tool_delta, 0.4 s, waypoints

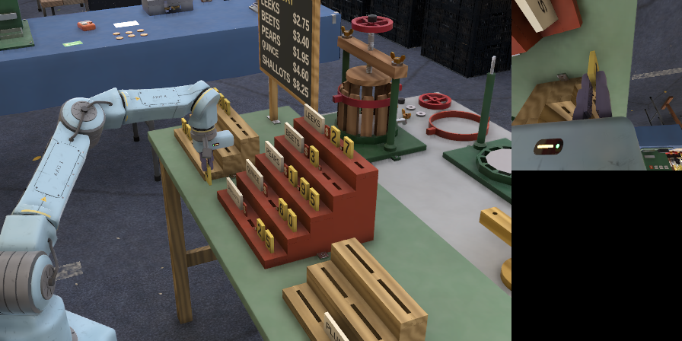R -158 814 1517, 0 100 0, -93 0 -37, 6. Base. Camera 893, -1 48 88, 100 3 0

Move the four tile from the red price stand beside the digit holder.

R493499516501500500494 B500500500
